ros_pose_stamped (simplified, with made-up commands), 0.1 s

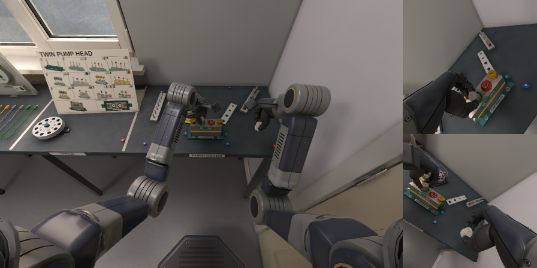R 499 -204 194, 0 -1 -100, 100 1 0, 18, tips 15 30 124, 24 62 126, 6 63 125, -10 43 56, -22 41 51. L 603 7 109, 0 1 -100, -94 35 0, 14, tips 20 -32 124, 25 -65 126, 5 -56 124, -10 -43 56, -22 -42 51. Base. Head 0 52. Camera 110 2 636, 61 0 -79, 0 -100 0
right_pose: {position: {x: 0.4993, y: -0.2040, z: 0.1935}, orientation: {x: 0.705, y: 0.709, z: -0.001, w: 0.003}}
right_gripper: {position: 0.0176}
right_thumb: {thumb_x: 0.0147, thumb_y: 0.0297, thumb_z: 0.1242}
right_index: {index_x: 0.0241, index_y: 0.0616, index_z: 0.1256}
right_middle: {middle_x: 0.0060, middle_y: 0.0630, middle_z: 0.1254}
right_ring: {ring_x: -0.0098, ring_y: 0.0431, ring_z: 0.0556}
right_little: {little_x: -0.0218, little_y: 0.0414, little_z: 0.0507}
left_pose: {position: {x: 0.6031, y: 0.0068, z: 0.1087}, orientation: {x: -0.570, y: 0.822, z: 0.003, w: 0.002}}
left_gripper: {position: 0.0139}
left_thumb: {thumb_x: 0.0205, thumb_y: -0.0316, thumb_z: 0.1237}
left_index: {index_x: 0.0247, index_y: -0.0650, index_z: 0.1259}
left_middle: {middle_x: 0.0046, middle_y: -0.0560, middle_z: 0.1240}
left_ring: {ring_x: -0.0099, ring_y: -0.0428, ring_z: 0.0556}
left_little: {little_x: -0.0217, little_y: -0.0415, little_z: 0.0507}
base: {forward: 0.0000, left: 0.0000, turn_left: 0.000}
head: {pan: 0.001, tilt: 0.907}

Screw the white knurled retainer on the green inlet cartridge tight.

right_pose: {position: {x: 0.4991, y: -0.2050, z: 0.1934}, orientation: {x: 0.705, y: 0.709, z: 0.000, w: 0.003}}
right_gripper: {position: 0.0029}
right_thumb: {thumb_x: 0.0165, thumb_y: 0.0418, thumb_z: 0.1211}
right_index: {index_x: 0.0222, index_y: 0.0537, index_z: 0.1228}
right_middle: {middle_x: 0.0061, middle_y: 0.0582, middle_z: 0.1231}
right_ring: {ring_x: -0.0099, ring_y: 0.0433, ring_z: 0.0552}
right_little: {little_x: -0.0211, little_y: 0.0406, little_z: 0.0512}
left_pose: {position: {x: 0.6019, y: 0.0018, z: 0.1090}, orientation: {x: -0.564, y: 0.826, z: 0.002, w: -0.002}}
left_gripper: {position: 0.0167}
left_thumb: {thumb_x: 0.0211, thumb_y: -0.0294, thumb_z: 0.1238}
left_index: {index_x: 0.0247, index_y: -0.0669, index_z: 0.1259}
left_middle: {middle_x: 0.0046, middle_y: -0.0581, middle_z: 0.1241}
left_ring: {ring_x: -0.0101, ring_y: -0.0423, ring_z: 0.0559}
left_little: {little_x: -0.0213, little_y: -0.0415, little_z: 0.0508}
base: {forward: 0.0000, left: -0.0001, turn_left: 0.000}
